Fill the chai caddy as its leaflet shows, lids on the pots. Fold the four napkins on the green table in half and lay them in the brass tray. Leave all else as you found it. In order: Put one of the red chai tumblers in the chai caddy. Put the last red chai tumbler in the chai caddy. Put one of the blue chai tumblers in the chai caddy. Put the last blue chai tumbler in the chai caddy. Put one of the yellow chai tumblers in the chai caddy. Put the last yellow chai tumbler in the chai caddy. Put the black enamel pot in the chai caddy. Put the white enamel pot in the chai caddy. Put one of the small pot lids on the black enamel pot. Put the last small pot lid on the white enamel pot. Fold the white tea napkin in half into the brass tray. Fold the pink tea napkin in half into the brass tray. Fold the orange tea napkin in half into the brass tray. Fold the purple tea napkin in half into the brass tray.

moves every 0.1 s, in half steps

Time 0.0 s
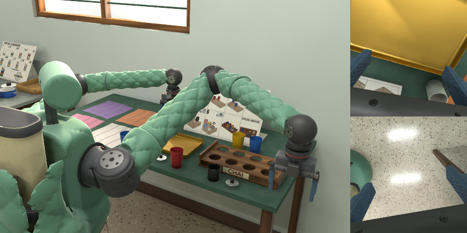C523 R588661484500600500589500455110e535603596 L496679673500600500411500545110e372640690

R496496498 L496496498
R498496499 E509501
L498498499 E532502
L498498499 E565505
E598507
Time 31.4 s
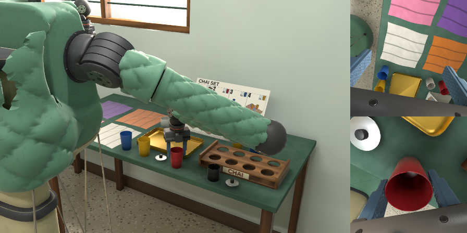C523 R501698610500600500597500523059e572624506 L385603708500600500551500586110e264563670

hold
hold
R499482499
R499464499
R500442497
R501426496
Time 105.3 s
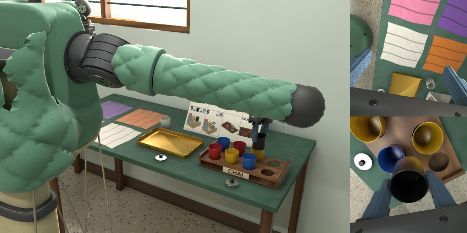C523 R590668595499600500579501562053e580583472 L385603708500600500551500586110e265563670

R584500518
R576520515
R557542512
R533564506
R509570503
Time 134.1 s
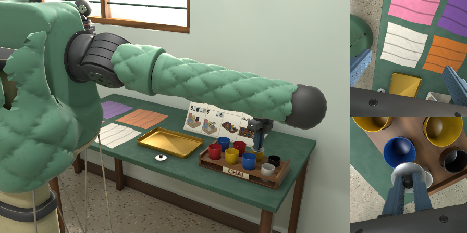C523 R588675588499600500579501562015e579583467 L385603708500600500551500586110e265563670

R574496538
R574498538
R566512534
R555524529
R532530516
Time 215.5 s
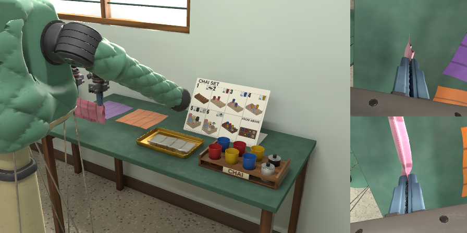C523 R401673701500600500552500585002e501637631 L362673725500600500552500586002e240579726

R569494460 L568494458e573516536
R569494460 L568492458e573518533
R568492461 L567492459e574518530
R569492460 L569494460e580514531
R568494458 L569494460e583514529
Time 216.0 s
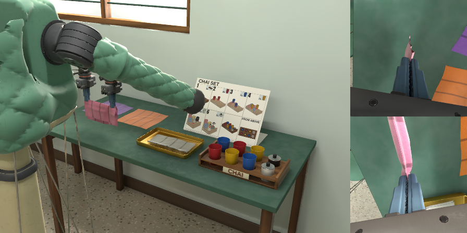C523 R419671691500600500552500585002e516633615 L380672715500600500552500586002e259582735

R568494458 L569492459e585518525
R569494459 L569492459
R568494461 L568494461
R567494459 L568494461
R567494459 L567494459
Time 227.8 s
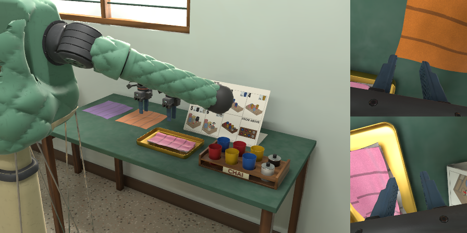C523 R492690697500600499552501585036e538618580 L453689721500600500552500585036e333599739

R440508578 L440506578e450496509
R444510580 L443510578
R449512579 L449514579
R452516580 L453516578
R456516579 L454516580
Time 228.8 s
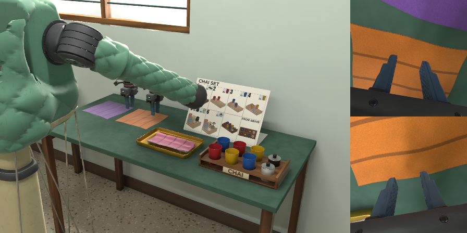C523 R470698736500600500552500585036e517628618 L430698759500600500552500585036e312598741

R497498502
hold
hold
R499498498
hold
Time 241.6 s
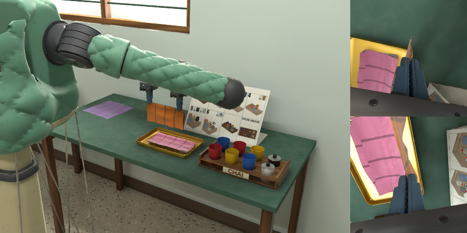C523 R506671678499600500552500586002e546604558 L466670702500600500552500585002e347591737

R558500453 L558500453
R556500454499502498500 L558500453
R549510459e504482465 L549510459
R543522467 L540522466
R525526480 L523528481e540520476
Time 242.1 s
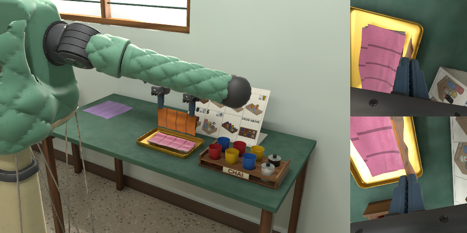C523 R521674667500600500552500585002e547598545 L481674691499600500552500585002e363595730

R507526493 L507524493
R497514500 L497514500
hold
hold
hold
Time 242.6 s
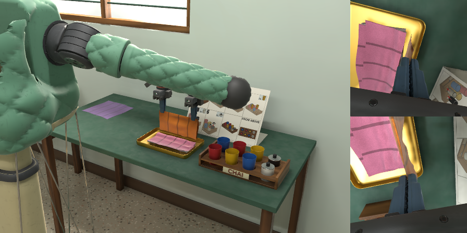C523 R522678666500600500553500585002e547599544 L483677690500600500552500585002e364596729

hold
hold
L494498499
hold
hold
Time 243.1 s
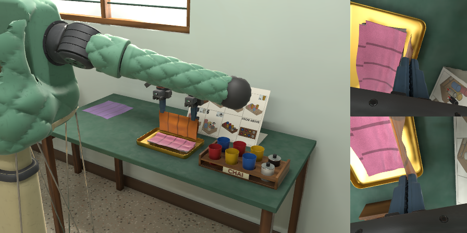C523 R522678666500600500553500585002e547599544 L482677690500600500552500585002e364596729

R497494500
hold
L497496500
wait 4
R496498498
R494500495 L495500496500502500500
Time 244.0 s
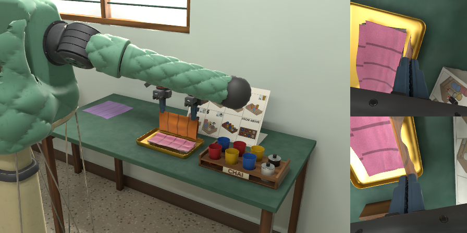C523 R522677666500600500552500585002e547599544 L482677690500600500552500585002e364596729

R490504490 L494506495
R489510485 L491510487
R487514482502500499500 L487514482502500499500
R485514479505500496500 L485514479506500495500
R484512477511500495500 L485512479510500493500
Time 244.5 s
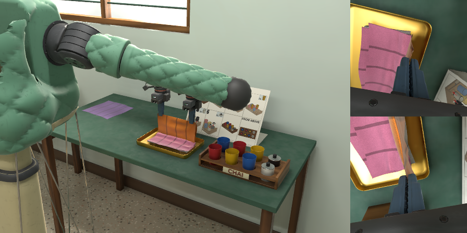C523 R519681662501600501552498585002e547599541 L480681687501600502553498585002e363599729

R484508477513500493500 L485508479511500492500
R484510477513500491500 L482510479513500491500
R485510479513500491500 L483512480514500492500
R484512477516500491500 L485512479516500491500
R485514479516500491500 L488512479516500491500e511502495
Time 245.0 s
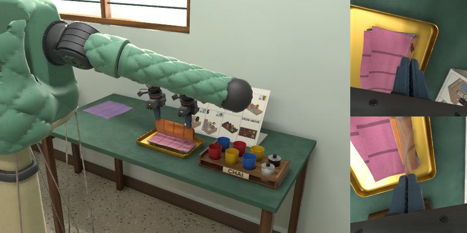C523 R516684657508599514552484584002e546597532 L477685681509599514552483584002e362599729

R486514478516500491500 L485514479515500489500e508506494
R486514481516500491500 L486514481516500488500e508508494
R487514482516500488500 L484516482517500490500
R484516482516500488500 L487516482517500490500
R486516481517500490500 L487516482516500491500
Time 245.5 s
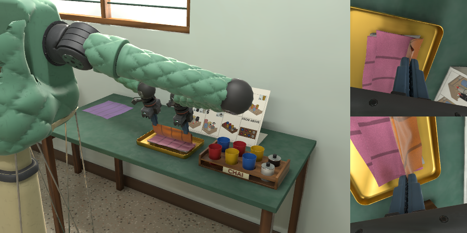C523 R513689652517594528549467580002e545596525 L474689676518594529550466580002e363601728

R487516482517500490500 L486516481516500491500
R489518481516500488500 L487516482516500488500
R487518482515500489500 L487518482516500488500
R487518485516500491500 L485520483516500491500
R488518484516500491500 L487520485516500491500
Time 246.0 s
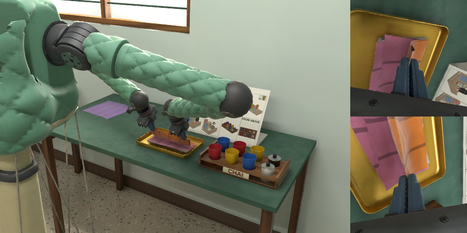C523 R510695647525587542546451574002e543596519 L471695671526587542546451574002e366605726

R488518484516500491500 L489518485517500490500
R489518485515500489500 L489518485516500491500
R489520485515500489500 L488520484513500491500
R489520485513500491500 L488522487511500492500e514518485
R489520485510500493500 L489520488510500493500
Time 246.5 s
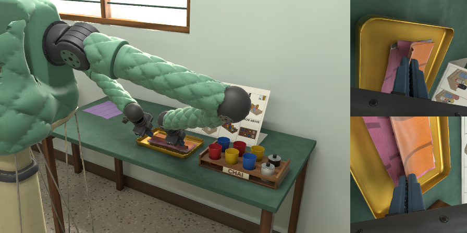C523 R508701643532578553541438567002e541599516 L468701668533578553541438566002e368610722

R491514491 L491514491
R494510495 L495510494
R496504495 L495504496
R498500497 L496500498
hold
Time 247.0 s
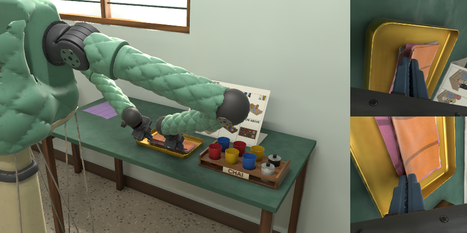C523 R507704642533577555540436565002e541601515 L468704666534577554540436565002e369612721

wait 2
R499496498502502499518 L497496500500500500518
hold
R497494500 L497494500
R497492500 L497492500
R497492500
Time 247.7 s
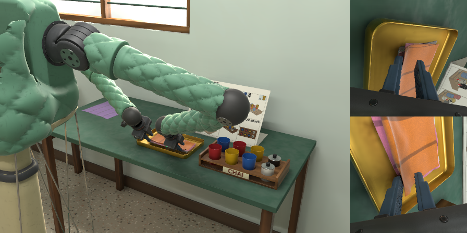C523 R507703642534576555540435565020e541601515 L467703667534577554541436565020e369612721

L498494497
L498496497
hold
hold
R495496494 L495496496502498499500
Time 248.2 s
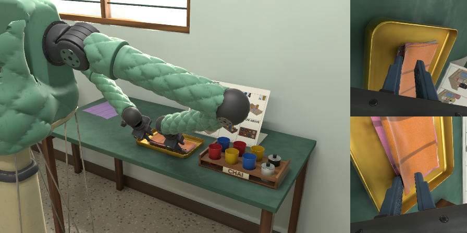C523 R507703642534576555540435565020e541600515 L467703666534577554540436565020e369612721

R492494489 L491496491
R487494482497500500500 L487494482
R485490479497500500506 L485490479498500501506
R487482482495500504500 L487482482495500504500
R492474489492500506500 L492474489492500506500e501488504
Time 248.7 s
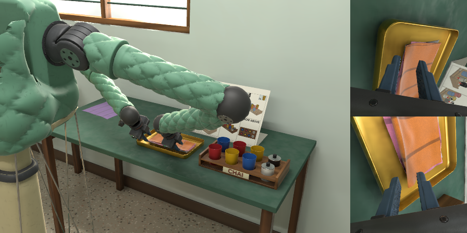C523 R504700638533578552542438567026e541598513 L465700662533578553541438567026e369613721

R494468495490500507500 L495470494490500507500e500482507
R495468496487500507500 L496468498489500508500e497482510
R496468498487500507500 L496468498489500508500e494486509
R496466498490500507500 L496466498489500505500e496484508
R496466498490500507500 L495468496489500505500
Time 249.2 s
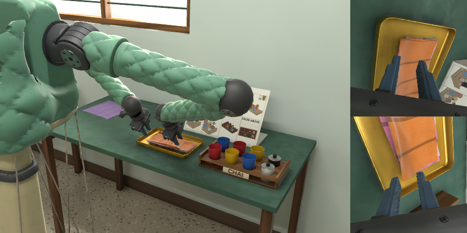C523 R504692637528585544545448572026e542592513 L464692662528585545545447572026e367608724

R498470497489500505500 L496470495489500505500
R496476498492500503500 L498476497494500505500
R496484498495500504500 L497482500495500504500
R496490498 L497490500
hold
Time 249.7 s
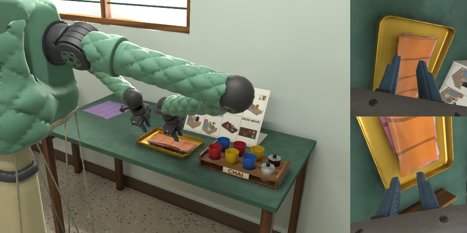C523 R503688637525588540547453575026e543589513 L464688661525588540546453575026e366605726

hold
hold
R488498514498500501510 L488496511498500501510
R477498529495500504500 L478496528495500504500
R462496550491500504500e506552560 L465496550491500504500
R453496564489500505500e505562578 L454496566487502507500
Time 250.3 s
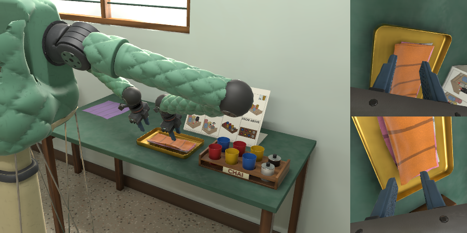C523 R499688643523590536548457577036e543595520 L460688667523590537547457577036e359604729

R444496573487500507500 L445496574486502508500
R442494574487502509500 L442494577487500509500e421472535
R441494575487502509500 L442494577487500509500e424472531
R442494577484502509500 L443494578487502509500e420472529
R440494578484500509500 L443496578484502509500e420476523
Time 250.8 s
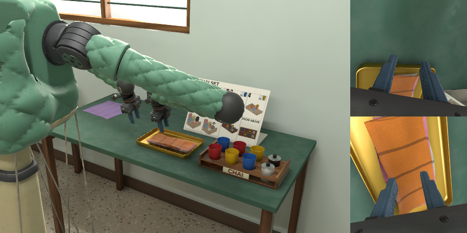C523 R484688663516596524552471581036e542613545 L446688688516596525551470580036e336596739

R442494577487500509500 L443494578484500509500e425474520
R440496578487502509500 L443494581487500509500
R442494577486502508500 L443496578487502509500
R442496577486502508500 L442496577486502508500
R440498578487502509500 L443496578484502509500
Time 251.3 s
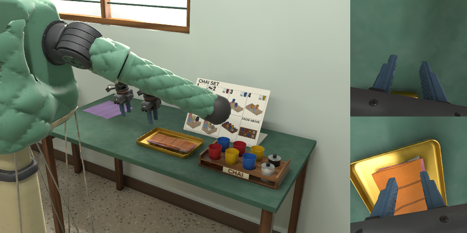C523 R469687684508599511554486583036e535626573 L431687709508599512554486583036e314590743

R440498578487500509500e459528611 L442498579485502511500e446482504
R442498577487500509500e457524611 L443500578487500509500e452482502
R442500577489502505500e453524606 L442502579490500507500e451490501
R442504577494502505500 L443504578494502505500e454496498
R444502580 L446502579497502502500e456496497
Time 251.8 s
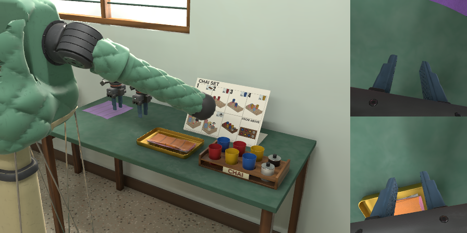C523 R454688705501600500556499583036e524633600 L416688731501600501556499583036e299585743

R446504579500502500500 L446504582e458500496
R445506577 L446506582e460498497
R445508577 L447506580500502500500
R446508579 L447508580
R447510580 L445510582
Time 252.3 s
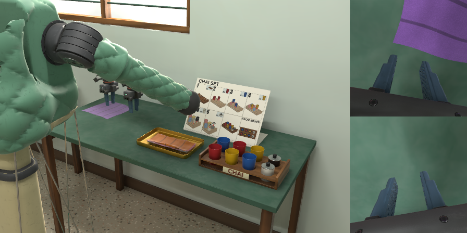C523 R439691727501600500557500582036e509636622 L401691753500600500557500582036e285583742

R447512580500502500500 L447512580e479506495
R448512578 L449510579e485504496
R448510578503502500500 L450510578503502500500e490508497
R449510576 L450510578e496510498
R448512578 L449510579500502500500
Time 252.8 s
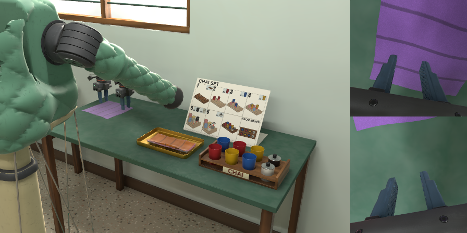C523 R425695749500600499558500582036e491637641 L387695775500600500558500582036e278583740

R449510576502502499500 L450510578500502500500
R450510574 L449512576
R455508567 L453510568e510516500
R463506554 L464506556e513510501
R477502534 L479500535
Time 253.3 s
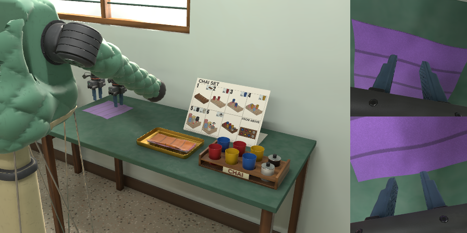C523 R412699768501600499559500581036e472634656 L374698795500600500558500581036e275585740

R491498514 L491498514
R500496503 L498496501
hold
hold
L499496498500502500500
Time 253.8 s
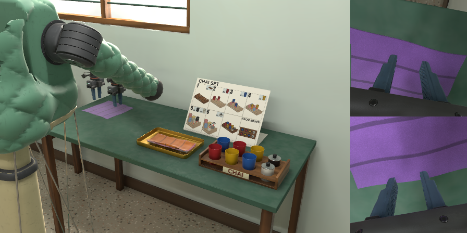C523 R410699770501600500558500581036e469634658 L373698797500600500558500581036e274585739

hold
hold
R502498496
L502496496
R502496496
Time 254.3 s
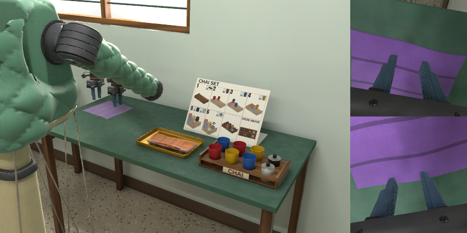C523 R410699770501600500558500581036e469634658 L373698797500600500559500581036e274585739

hold
hold
R500500497 L500500497
R500506497500502500500 L502506499
R502512496 L503512498
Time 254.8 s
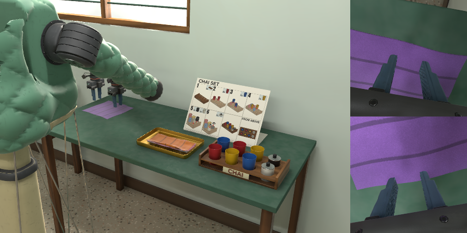C523 R411700770501600500559500581036e469634658 L373700797500600500559500581036e275585739

R502516496 L503516498
R500520497501500502500 L503520498
R500520497 L503522498
R502520496 L502522496501500502500
R502522496 L500522497
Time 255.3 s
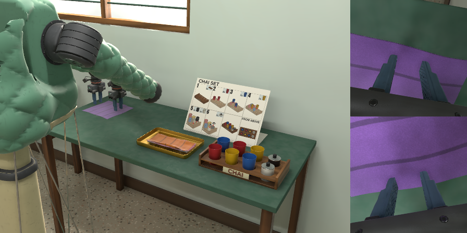C523 R411707770500600500559500581036e468636657 L374707797500600500559500581036e277589739

R500520497 L502520499
R500518497 L502518499
R500514497 L502514496
R500508497 L500508497
hold
